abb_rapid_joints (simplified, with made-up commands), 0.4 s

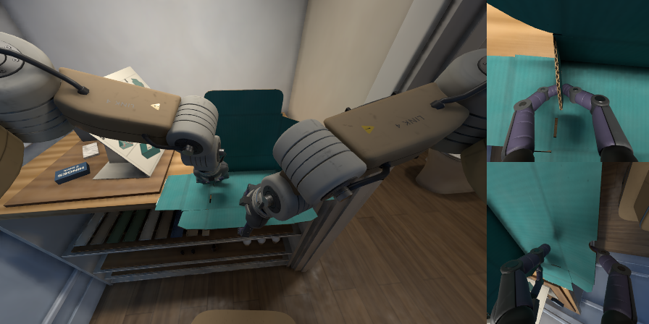R joints 114 2 -99 119 -69 -17 31, 371 5 23, 41 30 -86, -91 14 -38, 58, tips 0 -37 146, 0 38 147. L joints 118 2 -114 96 -69 -7 -75, 494 98 16, 48 5 -88, 19 -98 5, 0, tips 0 -3 142, 0 -17 142. Torso joints 356. Base. Head 1 40. Camera 120 1 414, 76 1 -65, 2 -100 0
T_ROB_R: MoveAbsJ [114.0,2.5,-98.5,119.1,-69.0,-16.6,31.3], v10, fine, tool0;
T_ROB_R: g_MoveTo 57.6;
T_ROB_R: Set_thumb [0.0,-36.6,146.4];
T_ROB_R: Set_index [0.0,37.6,146.8];
T_ROB_L: MoveAbsJ [118.2,2.4,-113.8,96.0,-69.2,-7.1,-75.1], v10, fine, tool0;
T_ROB_L: g_MoveTo 0.0;
T_ROB_L: Set_thumb [0.0,-2.7,141.9];
T_ROB_L: Set_index [0.0,-17.1,142.4];
Set_torso [356.5];
Set_base [0.0,0.0,0.0];
Set_head [0.9,40.2];

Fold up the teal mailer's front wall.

T_ROB_R: MoveAbsJ [115.7,4.7,-94.9,120.5,-71.0,-16.7,47.7], v80, fine, tool0;
T_ROB_R: g_MoveTo 54.7;
T_ROB_R: Set_thumb [0.0,-37.1,146.4];
T_ROB_R: Set_index [0.0,35.2,146.6];
T_ROB_L: MoveAbsJ [116.6,2.6,-114.7,95.8,-67.9,-7.9,-75.5], v20, fine, tool0;
T_ROB_L: Set_thumb [0.0,-8.5,139.4];
T_ROB_L: Set_index [0.0,-4.7,140.0];
Set_base [-0.1,-0.1,0.0];
Set_head [0.8,40.3];
